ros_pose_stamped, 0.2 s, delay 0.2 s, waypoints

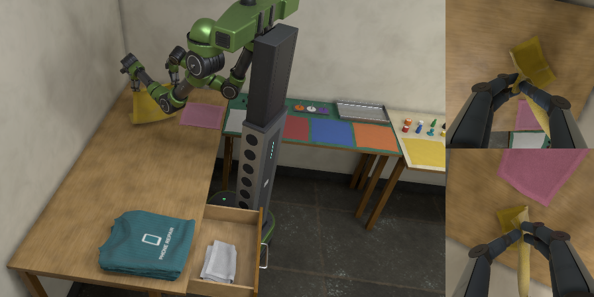R 579 -157 1017, 9 -6 -99, -87 48 -11, 0, tips 0 -6 142, 12 10 146, -12 12 146. L 686 36 1019, 10 -5 -99, 44 -89 9, 0, tips 0 6 142, 12 -7 145, -12 -5 144. Base. Camera -653 1281 2113, 39 -65 -65, -84 -55 5
right_pose: {position: {x: 0.5789, y: -0.1572, z: 1.0166}, orientation: {x: -0.508, y: 0.860, z: -0.047, w: 0.024}}
right_gripper: {position: 0.0002}
right_thumb: {thumb_x: 0.0000, thumb_y: -0.0064, thumb_z: 0.1416}
right_index: {index_x: 0.0115, index_y: 0.0103, index_z: 0.1456}
right_middle: {middle_x: -0.0115, middle_y: 0.0116, middle_z: 0.1459}
left_pose: {position: {x: 0.6860, y: 0.0364, z: 1.0185}, orientation: {x: 0.972, y: 0.229, z: 0.040, w: 0.037}}
left_gripper: {position: 0.0000}
left_thumb: {thumb_x: 0.0000, thumb_y: 0.0062, thumb_z: 0.1415}
left_index: {index_x: 0.0115, index_y: -0.0070, index_z: 0.1453}
left_middle: {middle_x: -0.0115, middle_y: -0.0047, middle_z: 0.1442}
base: {forward: 0.0000, left: 0.0000, turn_left: 0.000}

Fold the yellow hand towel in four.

right_pose: {position: {x: 0.5790, y: -0.1577, z: 1.0045}, orientation: {x: -0.511, y: 0.858, z: -0.043, w: 0.025}}
right_gripper: {position: 0.0000}
right_thumb: {thumb_x: 0.0000, thumb_y: 0.0075, thumb_z: 0.1343}
right_index: {index_x: 0.0115, index_y: -0.0055, index_z: 0.1383}
right_middle: {middle_x: -0.0115, middle_y: -0.0051, middle_z: 0.1381}
left_pose: {position: {x: 0.6859, y: 0.0369, z: 1.0056}, orientation: {x: 0.972, y: 0.229, z: 0.042, w: 0.034}}
left_thumb: {thumb_x: 0.0000, thumb_y: -0.0087, thumb_z: 0.1341}
left_index: {index_x: 0.0115, index_y: 0.0066, index_z: 0.1378}
left_middle: {middle_x: -0.0115, middle_y: 0.0065, middle_z: 0.1385}
base: {forward: 0.0000, left: 0.0000, turn_left: 0.001}
